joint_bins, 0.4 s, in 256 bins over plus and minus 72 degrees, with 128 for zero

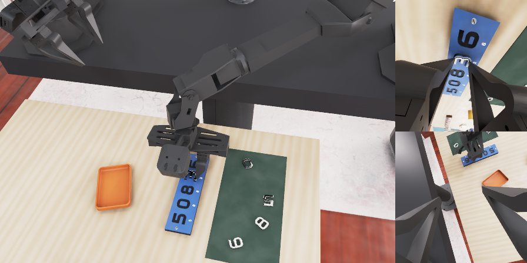R joints 29 -13 124 37 53 106, 310 -221 234, 6 58 -81, 99 -10 1, 66. L joints 57 59 47 -10 69 60, 412 -12 25, 20 1 -98, 1 100 1, 24. Camera 765 116 607, -61 -18 -77, -22 97 -5

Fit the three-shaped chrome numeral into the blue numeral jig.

128 128 128 128 128 128 255 128 129 126 128 129 128 80
